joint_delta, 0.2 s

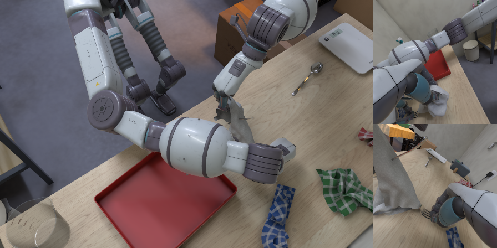R joints 113 21 -60 59 98 -84 -58, 903 -34 870, 0 1 -100, -4 100 1, 0, tips 20 50 153, 30 59 152, 7 56 149. L joints 117 31 -63 104 90 -76 -4, 694 -61 993, 1 0 -100, -26 97 -1, 0, tips 19 -46 154, 30 -63 155, 5 -59 154. Torso joints 279. Base. Camera 1069 -467 1790, -41 29 -87, 58 82 0

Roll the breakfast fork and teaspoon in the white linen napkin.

R486498495490494511484500t506534484i499484492m500500501 L503500503498504496499500t506462483i499524489m502510494 T499 B500500500
